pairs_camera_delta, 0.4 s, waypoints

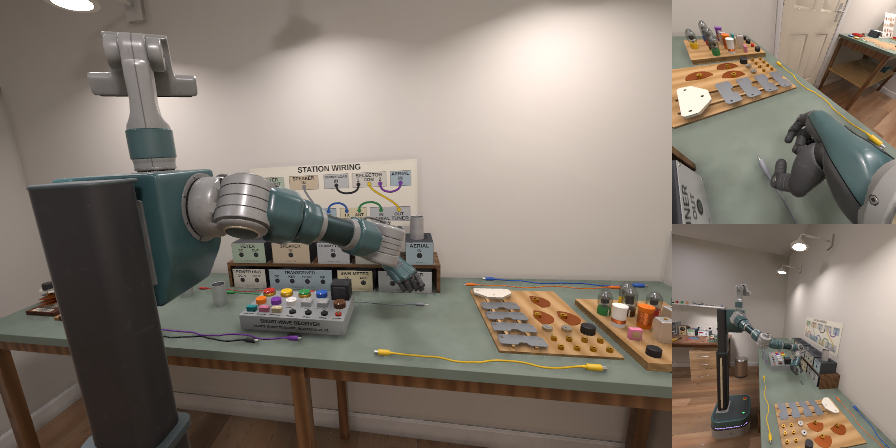R 267 218 1069, 47 80 37, 42 16 -89, 15, tips 17 26 107, 17 69 108, 6 44 74, -10 40 66, -21 39 60. Base. Camera 529, -6 -98 -21

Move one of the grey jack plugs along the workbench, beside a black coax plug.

position x=+23 y=+64 z=+35 rotation rx=+0.1 ry=+3.6 rz=+0.9 grip=-1 thumb thumb_x=+0 thumb_y=+0 thumb_z=+0 index index_x=+0 index_y=-1 index_z=+0 middle middle_x=+0 middle_y=+0 middle_z=+1 ring ring_x=+0 ring_y=+0 ring_z=+1 little little_x=+1 little_y=+0 little_z=+0 | base forward=+0 left=+0 turn_left=+0.0
